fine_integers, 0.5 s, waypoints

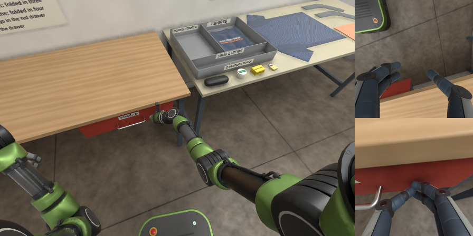R 735 9 709, 72 13 -68, 18 -98 0, 0, tips 0 -4 144, 12 4 145, -12 4 146. L 422 503 939, 8 1 -100, 24 97 3, 53, tips 0 36 145, 12 -34 146, -12 -34 147. Base. Head -10 55. Camera 105 -11 1552, 56 -10 -82, -17 -99 0
73545,884,70891,-28051,-2576,-12227,0,0,-433,14413,1151,383,14529,-1152,416,14609,42201,50296,93931,3757,30374,379,5298,0,3571,14540,1151,-3431,14640,-1152,-3442,14665,0,0,0,-1731,9593

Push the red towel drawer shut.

74367,943,70891,-28006,-2658,-12170,0,0,-312,14364,1152,464,14564,-1151,411,14622,42230,50258,93936,3757,30374,373,5348,0,3649,14549,1152,-3510,14677,-1152,-3475,14647,87,1,0,-1675,9719
